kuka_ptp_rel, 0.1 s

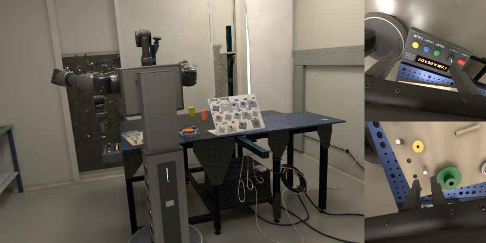R joints 99 21 -123 121 -60 -7 96, 418 -172 110, 0 0 -100, 100 0 0, 21. L joints 102 39 -117 128 -69 -5 85, 413 265 148, 0 0 -100, 100 0 0, 102. Torso joints 786. Base. Camera -1632 426 574, 92 -34 -20, -36 -93 -7

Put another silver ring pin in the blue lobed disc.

R: PTP_REL {A1 -1.27, A2 -0.39, A3 -0.33, A4 -1.17, A5 0.27, A6 -0.64, A7 -0.68}
